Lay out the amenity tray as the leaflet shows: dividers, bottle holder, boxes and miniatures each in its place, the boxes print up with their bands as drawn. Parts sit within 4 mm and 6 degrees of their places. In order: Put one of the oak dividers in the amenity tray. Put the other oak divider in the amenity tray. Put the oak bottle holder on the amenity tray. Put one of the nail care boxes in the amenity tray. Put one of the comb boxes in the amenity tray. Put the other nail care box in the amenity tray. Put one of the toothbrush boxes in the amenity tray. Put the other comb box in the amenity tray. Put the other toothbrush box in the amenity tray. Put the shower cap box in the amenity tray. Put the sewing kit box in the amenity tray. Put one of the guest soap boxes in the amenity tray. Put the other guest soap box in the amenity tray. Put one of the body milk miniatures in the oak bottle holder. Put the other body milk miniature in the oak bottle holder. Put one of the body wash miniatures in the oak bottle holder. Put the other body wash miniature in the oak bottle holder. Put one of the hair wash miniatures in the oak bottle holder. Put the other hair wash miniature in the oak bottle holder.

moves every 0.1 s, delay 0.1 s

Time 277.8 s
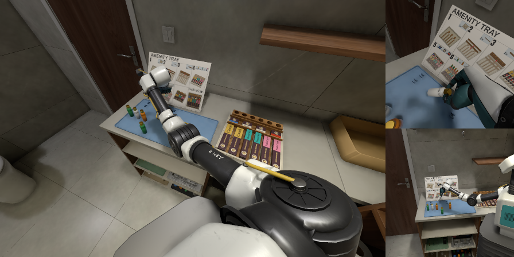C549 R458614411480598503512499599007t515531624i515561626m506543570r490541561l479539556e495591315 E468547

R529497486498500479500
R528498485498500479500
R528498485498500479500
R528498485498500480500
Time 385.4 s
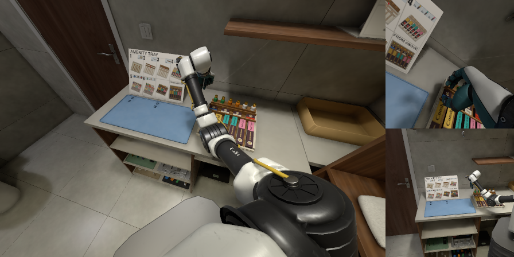C549 R515598409500600500535500594028t515525624i523568625m506568625r490540566l478539559e522596323 E468547

hold
hold
hold
hold
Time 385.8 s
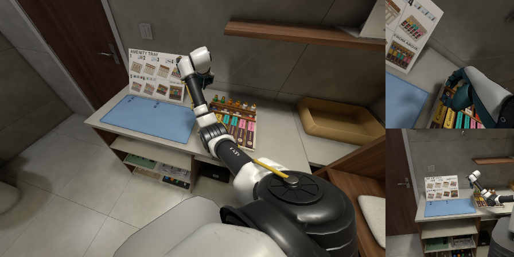C549 R515598409500600500535500594028t515525624i523568625m506568625r490540566l478539559e522596323 E468547

hold
hold
hold
hold
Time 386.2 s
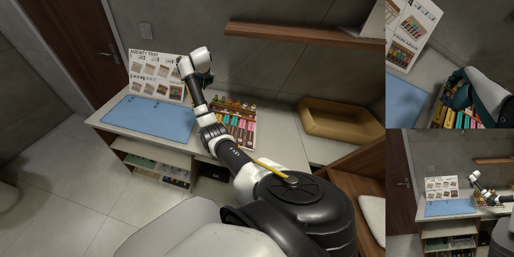C549 R515598409500600500535500594028t515525624i523568625m506568625r490540566l478539559e522596323 E468547

done
